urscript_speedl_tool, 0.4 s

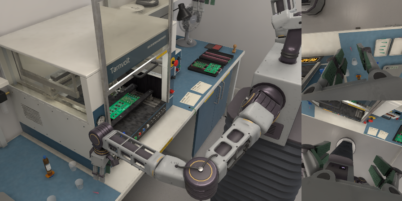R 241 376 1263, 0 100 0, 54 0 84, 112. L -212 927 778, -11 99 4, -34 0 -94, 40. Camera 1117, 0 58 82, 100 1 0

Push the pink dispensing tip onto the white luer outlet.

speedl(in_tool([0.000, 0.001, 0.000, 0.00, 0.00, 0.00]), a=5) # right
rq_move(0) # right
speedl(in_tool([-0.115, -0.006, 0.206, -0.01, -0.04, -0.08]), a=5) # left
rq_move(164) # left
